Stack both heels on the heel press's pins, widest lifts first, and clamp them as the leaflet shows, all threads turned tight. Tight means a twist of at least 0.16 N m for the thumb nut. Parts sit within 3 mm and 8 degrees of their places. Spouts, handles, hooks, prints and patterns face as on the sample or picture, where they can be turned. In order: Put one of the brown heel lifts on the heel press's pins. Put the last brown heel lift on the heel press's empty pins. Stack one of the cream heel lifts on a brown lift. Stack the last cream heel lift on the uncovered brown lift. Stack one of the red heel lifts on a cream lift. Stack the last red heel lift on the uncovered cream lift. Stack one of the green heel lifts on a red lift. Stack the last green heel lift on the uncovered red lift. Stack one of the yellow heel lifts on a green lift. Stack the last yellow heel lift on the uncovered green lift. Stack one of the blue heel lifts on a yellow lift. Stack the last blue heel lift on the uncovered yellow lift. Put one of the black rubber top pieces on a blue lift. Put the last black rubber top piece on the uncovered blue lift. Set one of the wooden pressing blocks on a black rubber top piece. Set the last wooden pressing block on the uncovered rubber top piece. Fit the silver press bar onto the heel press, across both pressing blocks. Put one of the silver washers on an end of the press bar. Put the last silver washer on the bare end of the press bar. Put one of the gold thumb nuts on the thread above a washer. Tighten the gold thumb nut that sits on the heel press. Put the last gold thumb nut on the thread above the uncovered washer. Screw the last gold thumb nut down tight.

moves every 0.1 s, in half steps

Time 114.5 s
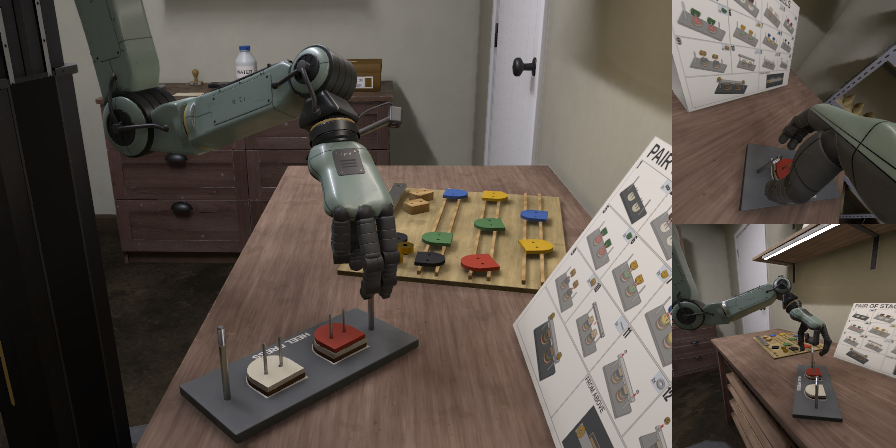C521 R512590438500600499528499404065t519514649i531598650m509598650r487548579e426554505

R544488544501462498500
R544492544501464498500
R544494544500464500500
R544496544500462500500
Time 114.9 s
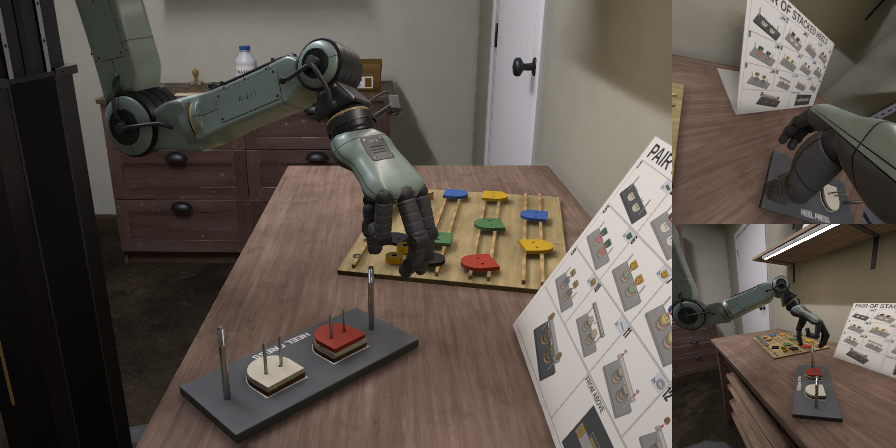C521 R522588448500600499554499416065t519514649i531598650m509598650r487548579e426554506

R544498544503462500500
R543500543503464500500
R543502543501464498500
R544502544501462498500
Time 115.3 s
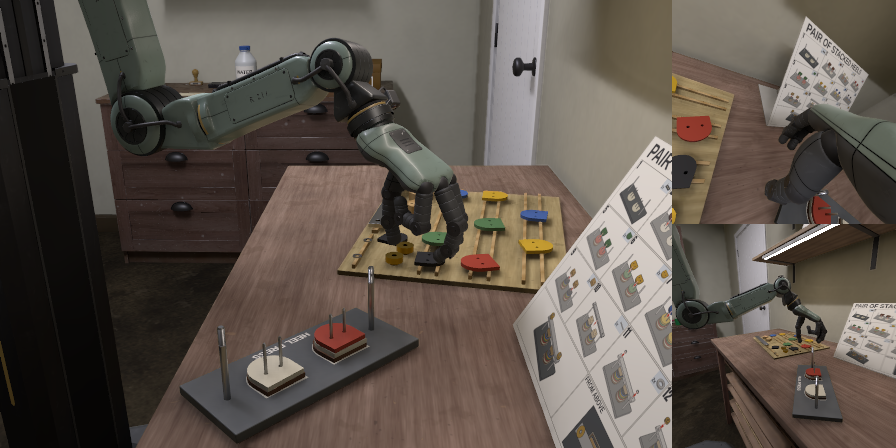C521 R532588458500600500576500435065t519514649i531598650m509598650r487548579e429554506

R545500542501462498500
R544502544501464498500
R544504544501464498500
R544504544500464500500
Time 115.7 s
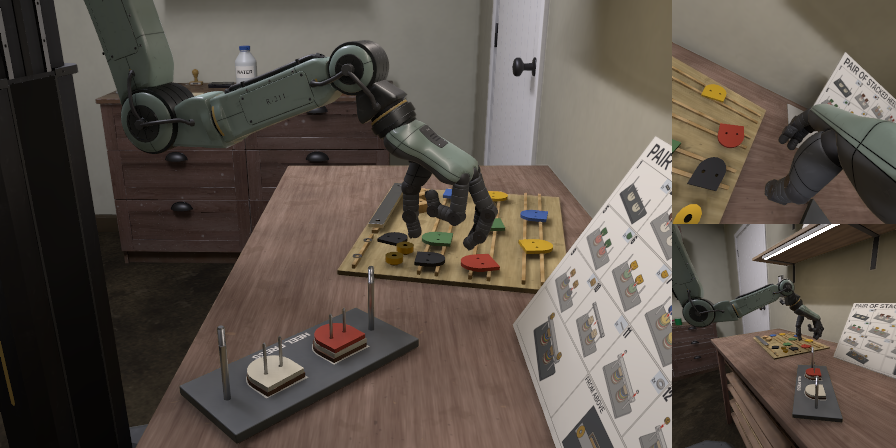C521 R542589468500600500591500460065t519514649i531598650m509598650r487548579e433553505

R544504544500464500500
R544510544501462498500
R544512541501462498500
R541516541501464498500
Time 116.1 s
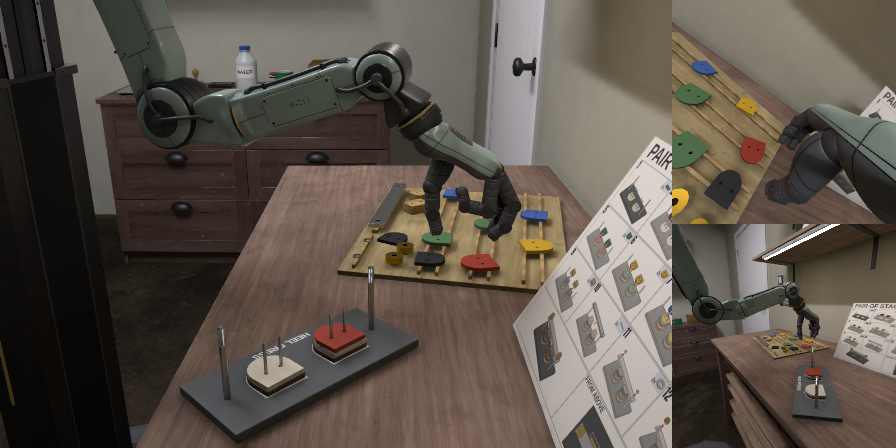C521 R551591478500600499599500488065t519514649i531598650m509598650r487548579e440551504

R540520540501468498500
R533526535501472498500
R526530525501478498500
R517528514500486500500
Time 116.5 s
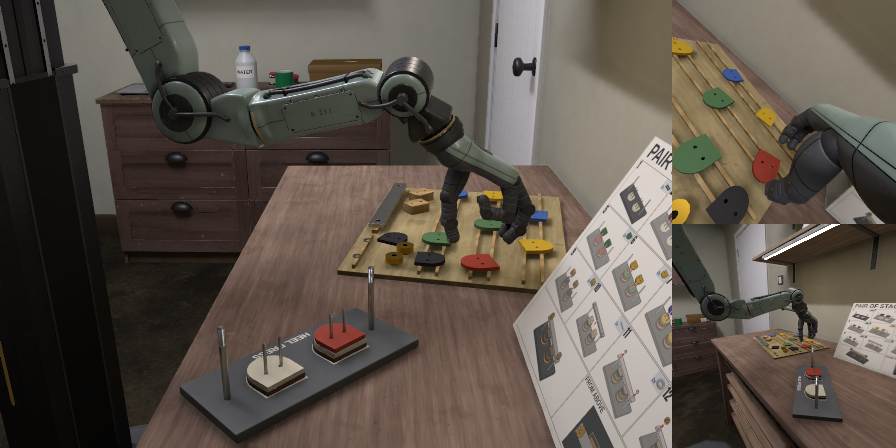C521 R558597485500600500600500508065t519514649i531598650m509598650r487548579e446548503

R506522505
R500514503501498498500
hold
R500502500
